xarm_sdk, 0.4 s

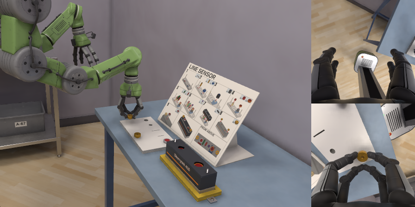R 489 -28 52, 0 0 -100, -88 48 0, 18, tips 19 -18 146, 18 16 145, -18 6 146, -18 -4 146. L 406 338 191, 19 -10 -98, 28 -95 15, 126, tips 18 74 147, 18 -74 147, -18 -74 147, -18 74 147. Base. Camera -13 -1125 598, 46 80 -38, 88 -47 6
right.set_servo_cartesian([488.8, -27.8, 52.3, -179.9, 0.1, -118.5])
right.set_gripper_position(122)
right.move_thumb(18.9, -18.0, 145.5)
right.move_index(18.4, 16.1, 145.3)
right.move_middle(-18.4, 5.9, 145.9)
right.move_ring(-18.4, -3.5, 146.0)
left.set_servo_cartesian([406.1, 337.9, 191.3, 171.1, -8.8, 18.0])
left.set_gripper_position(850)
left.move_thumb(18.4, 74.0, 146.6)
left.move_index(18.4, -74.1, 146.5)
left.move_middle(-18.4, -74.1, 146.5)
left.move_ring(-18.4, 74.1, 146.5)
base.move(0.0, 0.0, 0.0)

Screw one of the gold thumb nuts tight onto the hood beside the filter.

right.set_servo_cartesian([489.0, -29.4, 57.7, -180.0, 0.0, -118.5])
right.set_gripper_position(23)
right.move_thumb(18.8, 4.5, 134.8)
right.move_index(18.4, -15.9, 128.4)
right.move_middle(-18.4, -27.9, 123.9)
right.move_ring(-18.4, 29.5, 123.0)
left.set_servo_cartesian([406.3, 337.8, 191.2, 171.2, -8.7, 18.0])
base.move(-0.2, -0.2, 0.0)
